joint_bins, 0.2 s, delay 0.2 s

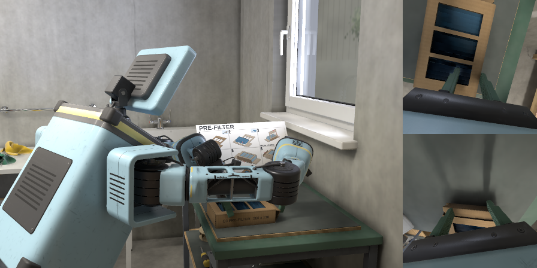R joints 121 42 -81 76 101 -93 -127, 600 -250 820, -11 25 -96, -31 -93 -21, 76. L joints 119 -15 -82 89 -115 93 69, 422 -196 827, 29 -16 -94, -52 -85 -2, 46. Torso joints 270. Base. Camera -443 -1020 1294, 66 73 -17, 74 -68 -1

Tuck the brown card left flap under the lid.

129 134 129 142 122 135 145 175 127 129 127 128 128 127 127 98 128 128 128 128
